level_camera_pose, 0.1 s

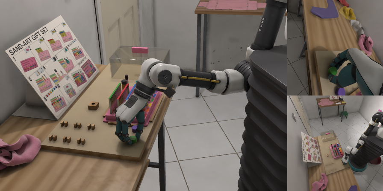R -69 667 943, 0 100 0, -82 -1 -57, 20, tips 15 29 124, 24 63 126, 6 63 125, -10 40 65, -21 39 59. Base. Camera 1541, -2 48 88, 100 5 0
R483667486500600500418499443020t500500500i500500500m500500500r500500500l500500500 B500500500

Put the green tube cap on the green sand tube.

R483667486500600500418500443005t501514496i499493498m500495498r500500497l501501497
